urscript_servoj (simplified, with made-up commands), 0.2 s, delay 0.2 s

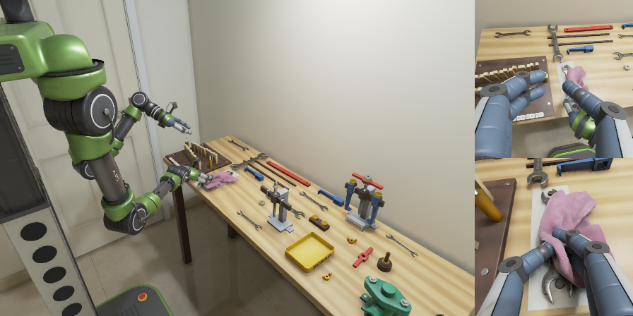R joints -37 1 86 15 -24 97, 577 74 880, 82 -3 -57, -3 -100 1, 0, tips 0 1 143, 12 6 148, -12 8 149. L joints 10 -2 133 55 -95 73, 538 169 1111, 75 -16 -64, -21 -98 0, 21, tips 0 19 145, 12 -19 147, -12 -19 147. Torso joints 694. Base. Camera -20 -980 1679, 51 70 -50, 80 -60 -2
right: servoj([-0.6420, 0.0229, 1.4969, 0.2618, -0.4151, 1.6888])
right: rq_move(255)
right: set_thumb([0.000, 0.001, 0.143])
right: set_index([0.012, 0.006, 0.148])
right: set_middle([-0.012, 0.008, 0.149])
left: servoj([0.1745, -0.0363, 2.3188, 0.9616, -1.6629, 1.2670])
left: rq_move(212)
left: set_thumb([0.000, 0.019, 0.145])
left: set_index([0.012, -0.019, 0.147])
left: set_middle([-0.012, -0.019, 0.147])
set_torso([0.694])
set_base([0.000, 0.000, 0.0000])

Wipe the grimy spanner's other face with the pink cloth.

right: servoj([-0.7325, -0.0856, 1.6168, 0.0695, -0.4144, 1.9148])
right: set_thumb([0.000, 0.027, 0.124])
right: set_index([0.012, -0.026, 0.130])
right: set_middle([-0.012, -0.023, 0.130])
left: servoj([0.1767, -0.0366, 2.3211, 0.9629, -1.6656, 1.2680])
left: rq_move(211)
left: set_thumb([0.000, 0.020, 0.145])
set_base([0.000, 0.000, -0.0001])
